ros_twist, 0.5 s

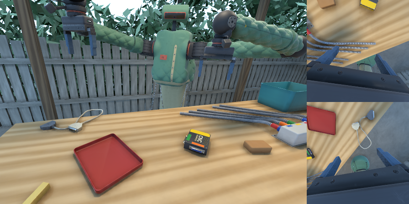R 893 -144 316, 0 0 -100, 0 -100 0, 110. L 645 363 236, 0 0 -100, 0 -100 0, 110. Camera 1332 346 349, -86 -34 -37, -38 92 4

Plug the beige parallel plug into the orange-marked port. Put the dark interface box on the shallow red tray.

right_twist: {linear: {x: 0.029, y: -0.001, z: -0.072}, angular: {x: 0.00, y: 0.00, z: 0.00}}
right_gripper: {position: 0.074}
left_twist: {linear: {x: 0.055, y: -0.003, z: -0.042}, angular: {x: 0.00, y: -0.13, z: -0.02}}
left_gripper: {position: 0.104}
